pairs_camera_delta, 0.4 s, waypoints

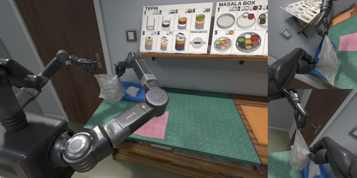R -104 -93 954, -21 71 67, -54 -66 53, 0, tips 16 42 124, 23 53 126, 4 44 124, -12 47 122, -28 49 109. L -287 -113 1005, 34 72 61, -86 50 -12, 0, tips 17 -47 123, 26 -50 126, 4 -45 124, -12 -47 122, -27 -49 109. Base. Camera 1509, -7 -83 -55

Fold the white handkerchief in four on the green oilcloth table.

R: position x=+0 y=+0 z=+0 thumb thumb_x=+2 thumb_y=+22 thumb_z=-10 index index_x=-3 index_y=-17 index_z=-7 middle middle_x=+0 middle_y=-3 middle_z=-1 ring ring_x=+0 ring_y=+0 ring_z=+0 little little_x=+0 little_y=+0 little_z=+0 | L: position x=+0 y=+0 z=+0 thumb thumb_x=+1 thumb_y=-19 thumb_z=-9 index index_x=-7 index_y=+15 index_z=-7 middle middle_x=+1 middle_y=+4 middle_z=-2 ring ring_x=+0 ring_y=+0 ring_z=+0 little little_x=+0 little_y=+0 little_z=+0 | base forward=+0 left=+0 turn_left=+0.0
